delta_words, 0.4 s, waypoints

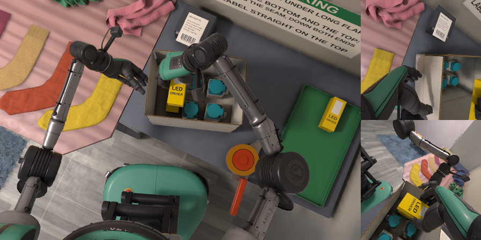R -16 921 212, 14 98 -15, -98 15 10, 41, tips 15 17 124, 21 74 126, 4 74 125, -12 72 121, -28 70 109. L -125 1025 233, 68 38 -63, -1 -85 -53, 80, tips 15 1 125, 21 -94 125, 4 -94 125, -13 -95 122, -27 -96 107. Base. Camera 1199, -1 99 12, 100 1 0

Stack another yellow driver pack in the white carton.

R left 15 down 145 away 9 tipaway 1 ccw 2 close 15t500509498i500495500m500498500r500499500l500500500 L right 0 open 1t500500500i500500500m500499500r500500500l500500500 B500500500
